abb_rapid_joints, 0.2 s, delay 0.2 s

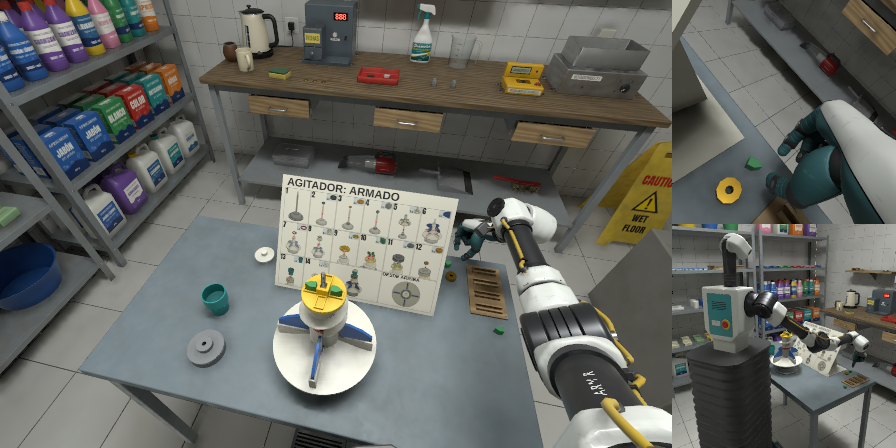R joints 34 39 50 56 -58 -24, 535 -541 67, 1 18 -98, 100 -6 0, 11, tips 15 28 124, 15 65 126, 6 43 74, -10 40 66, -21 39 59. Torso joints 348. Base. Head -18 42. Camera 89 -31 733, 68 -23 -70, -31 -95 1
MoveAbsJ [34.1,39.1,49.5,56.1,-57.8,-24.3], vmax, fine, tool0;
g_MoveTo 10.9;
Set_thumb [15.0,28.3,124.5];
Set_index [14.9,65.2,125.6];
Set_middle [6.0,43.1,74.1];
Set_ring [-9.8,40.2,65.9];
Set_little [-21.0,39.0,59.3];
Set_torso [347.9];
Set_base [0.0,0.0,0.0];
Set_head [-17.9,42.1];

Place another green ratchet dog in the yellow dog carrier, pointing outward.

MoveAbsJ [34.4,37.3,47.5,54.9,-55.4,-25.6], vmax, fine, tool0;
g_MoveTo 10.7;
Set_thumb [15.1,29.0,124.4];
Set_index [15.5,64.6,125.5];
Set_middle [5.9,43.3,74.3];
Set_ring [-9.9,40.2,65.4];
Set_little [-20.6,39.0,59.4];
